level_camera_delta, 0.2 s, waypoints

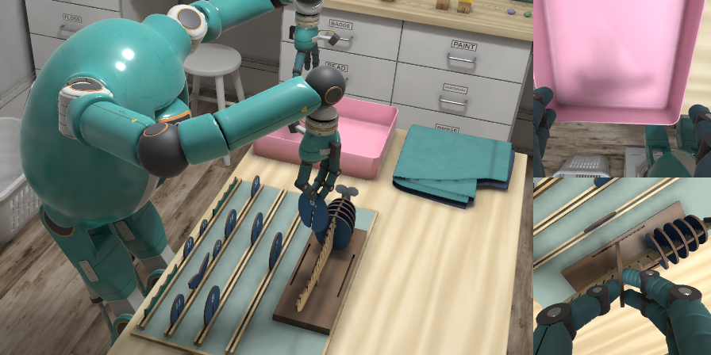R 127 841 1182, 1 100 4, 72 -4 69, 0, tips 0 -8 144, 12 7 146, -12 7 146. L 128 873 1728, 1 100 0, -34 0 -94, 126, tips 0 75 145, 12 -74 147, -12 -74 147. Base. Camera 1062, 2 57 82, 100 -4 0

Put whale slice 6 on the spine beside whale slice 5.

R524492519501470498500t500520489i500483491m500484492 L500500500500500500500 B500500500
